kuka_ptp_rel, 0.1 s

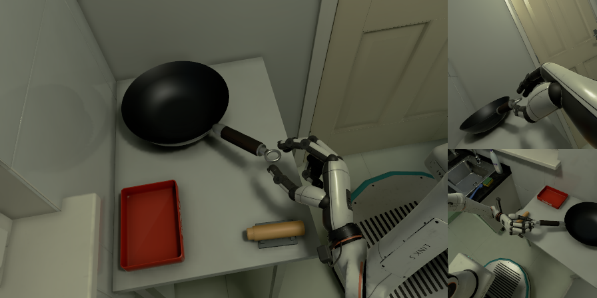R joints -14 42 115 147 -123 80, 549 -177 936, 48 -84 -26, -72 -54 43, 35, tips 21 39 177, 34 94 178, 9 95 178, -14 57 90, -30 56 83. Torso joints 465. Base. Camera 753 179 1611, -12 -53 -84, -94 33 -8

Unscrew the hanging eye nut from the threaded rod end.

PTP_REL {A1 0.38, A2 -2.39, A3 -0.85, A4 1.12, A5 5.33, A6 2.77}
GRIP(34.9)
SET_ring({ring_x 0.1, ring_y -0.2, ring_z 2.0})
